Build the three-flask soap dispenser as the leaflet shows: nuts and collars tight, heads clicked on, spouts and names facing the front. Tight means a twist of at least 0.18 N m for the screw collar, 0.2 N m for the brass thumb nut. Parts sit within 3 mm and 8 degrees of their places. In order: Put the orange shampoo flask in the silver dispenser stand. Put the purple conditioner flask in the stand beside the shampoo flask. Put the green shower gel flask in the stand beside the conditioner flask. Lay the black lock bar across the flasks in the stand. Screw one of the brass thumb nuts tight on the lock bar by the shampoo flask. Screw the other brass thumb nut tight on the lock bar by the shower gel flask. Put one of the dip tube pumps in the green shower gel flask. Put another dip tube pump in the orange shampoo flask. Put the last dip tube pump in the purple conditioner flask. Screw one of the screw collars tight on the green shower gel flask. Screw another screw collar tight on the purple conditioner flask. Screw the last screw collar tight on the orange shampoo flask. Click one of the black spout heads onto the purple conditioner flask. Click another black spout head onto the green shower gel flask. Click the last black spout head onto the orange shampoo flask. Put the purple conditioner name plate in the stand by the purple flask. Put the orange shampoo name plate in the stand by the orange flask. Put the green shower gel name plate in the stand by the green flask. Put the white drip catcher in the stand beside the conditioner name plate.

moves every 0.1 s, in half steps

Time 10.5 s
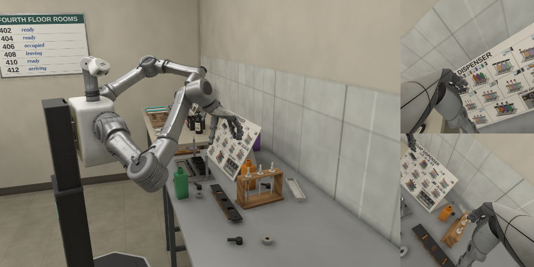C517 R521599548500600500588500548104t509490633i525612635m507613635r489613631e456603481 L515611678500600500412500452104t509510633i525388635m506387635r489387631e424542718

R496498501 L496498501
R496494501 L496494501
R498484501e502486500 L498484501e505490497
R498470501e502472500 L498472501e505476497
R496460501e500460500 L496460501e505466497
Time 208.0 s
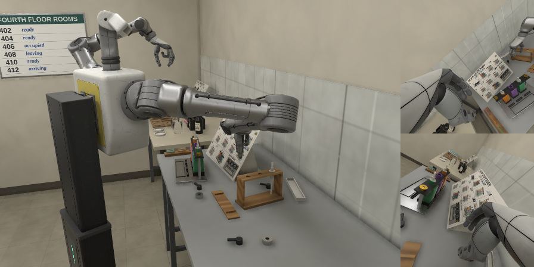C517 R543628586501600502511498599048t513519634i526582635m507583636r489543571e557557476 L449537694500600500400500493033t514474634i525425636m507425635r489456571e346516670

B505477523
B503484515
B502492508
hold
hold
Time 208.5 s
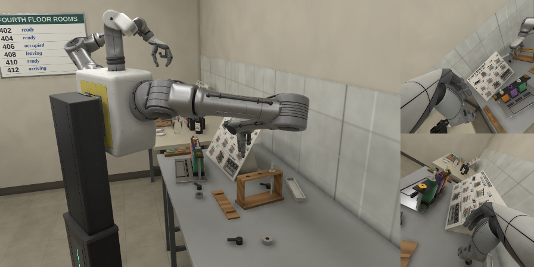C517 R545628588501600502507498600048t513519634i526582635m507583636r489543571e565557479 L447537692500600500401500489033t514474634i525425636m507425635r489456571e345516662

hold
hold
hold
R504500493
R521498482
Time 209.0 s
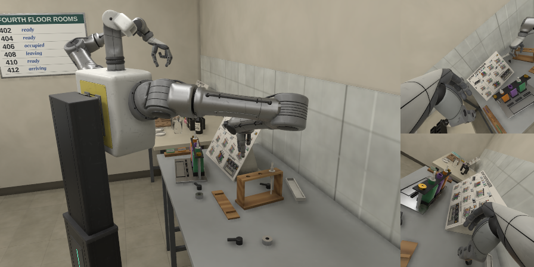C517 R545628588501600501507498600048t513519634i526582635m507583636r489543571e565557479 L447538693500600500401500489033t514474634i525425636m507425635r489456571e345516662

R541498469500502500500
R561500455
R574502444500502502500
R584500436500504502500
R584500436
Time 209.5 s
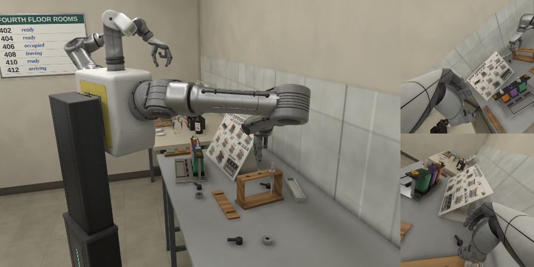C517 R564629575500600501510499600048t513519634i526582635m507583636r489543571e563549467 L447537693500600500401500489033t514474634i525425636m507425635r489456571e345516662

R571500447498504500500
R555498460
R535500474e498476493
R521500482
R509498490
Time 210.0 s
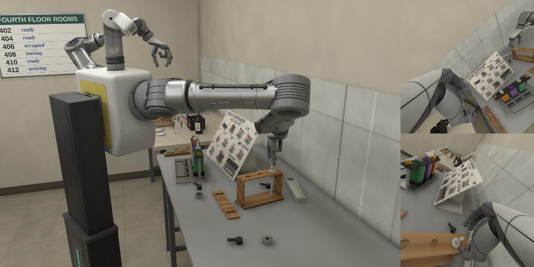C517 R575629567500600500511500599048t513519634i526582635m507583636r489543571e561542462 L447537693500600500401500489033t514474634i525425636m507425635r489456571e345516662

hold
hold
hold
R498516500500502500500t501504500i500496500m500496500
R498532501t501505500i500495500m500494500
R496538499t501505500i500495500
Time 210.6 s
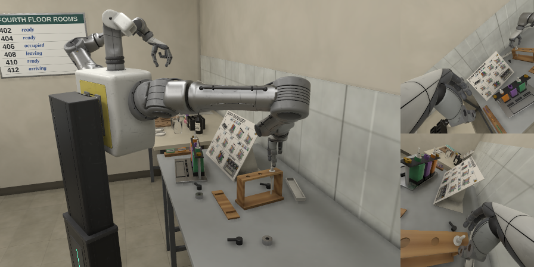C517 R575631567500600500512500599044t514521634i526581635m507581636r489543571e561545463 L447537693500600500401500489033t514474634i525425636m507425635r489456571e345516662

R498534500500500500500t501504500i500495500m500494500
R499526498t501504500i500495500m500494500
R499516498t501504500i500495500m500494500
Rt501504500i500495500m500494500
R498500500t501504500i500495500m500494500
